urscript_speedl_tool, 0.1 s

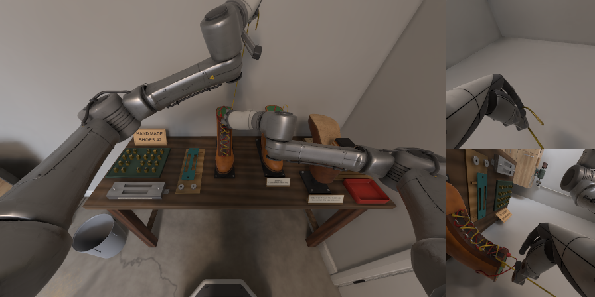R 44 321 546, -8 31 95, -100 0 -9, 6, tips 17 35 122, 19 69 124, 6 47 80, -11 43 72. L 94 -12 607, 18 23 96, -43 89 -13, 0, tips 18 -43 124, 19 -59 125, 7 -48 67, -11 -46 60. Base. Head 0 42. Camera 611, 0 67 74, 100 0 0

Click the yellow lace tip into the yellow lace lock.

speedl(in_tool([0.000, 0.000, 0.000, 0.00, 0.00, 0.00]), a=5) # right
rq_move(238) # right
set_thumb([0.000, 0.000, 0.000]) # right
set_index([0.000, 0.000, 0.000]) # right
set_middle([0.000, 0.000, 0.000]) # right
set_ring([0.000, 0.000, 0.000]) # right
speedl(in_tool([-0.010, -0.022, -0.004, 0.00, 0.00, 0.00]), a=5) # left
rq_move(255) # left
set_thumb([0.000, 0.000, 0.000]) # left
set_index([0.000, 0.000, 0.000]) # left
set_middle([0.000, 0.000, 0.000]) # left
set_ring([0.000, 0.000, 0.000]) # left
set_base([0.000, 0.000, 0.00])
set_head([0.00, 0.00])
